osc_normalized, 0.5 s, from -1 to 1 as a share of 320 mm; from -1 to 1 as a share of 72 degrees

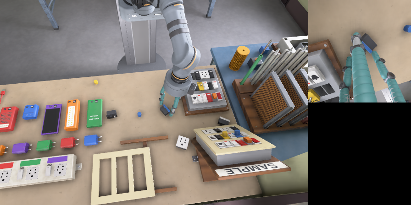R 685 90 22, 6 -11 -99, 49 -86 12, 66. Base. Camera 1081 -36 773, -49 7 -87, 13 99 1

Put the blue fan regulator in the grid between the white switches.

[0.000, 0.001, -0.006, 0.000, 0.000, 0.000, 0.31, 0.000, 0.000, 0.000]
